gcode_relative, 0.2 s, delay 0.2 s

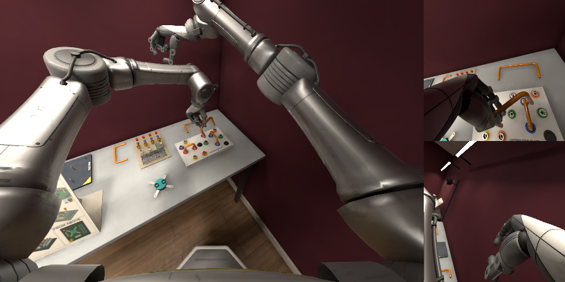R 759 200 1267, -9 55 -83, 27 82 51, 12, tips 16 31 122, 18 71 124, 7 47 80, -11 44 71. L 693 44 980, -10 -32 -94, -55 -77 32, 7, tips 16 -38 134, 26 -61 135, 6 -60 135, -11 -47 60. Base. Camera 138 0 1456, 68 -1 -74, -1 -100 0

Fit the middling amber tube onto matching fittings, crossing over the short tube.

T1 G91 G1 X0.0 Y0.0 Z0.0 A0.0 B0.0 C0.0 S12.8
T2 G91 G1 X5.9 Y-13.5 Z-7.5 A3.9 B-1.5 C-6.7 S0.0
